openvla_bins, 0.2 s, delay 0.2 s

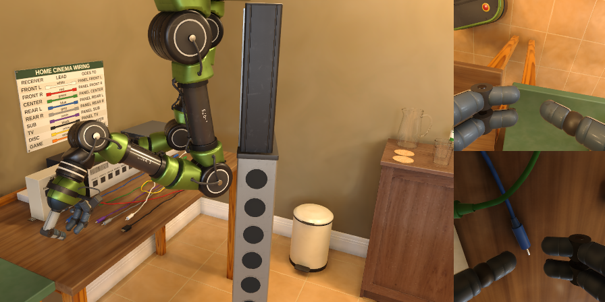R -571 220 1397, -1 98 20, 92 9 -38, 22, tips 0 -20 129, 12 19 130, -12 20 131. L -364 194 876, -14 91 39, -36 32 -88, 18, tips 0 18 129, 12 -17 131, -12 -17 131. Base. Camera 726, 3 -94 -33

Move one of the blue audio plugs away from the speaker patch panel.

127 137 133 129 120 124 34 128 125 131 128 130 130 128 130 130 128 128 128 128 128 128 36 128 128 128 128 128 128 128 128 128 128 128 128
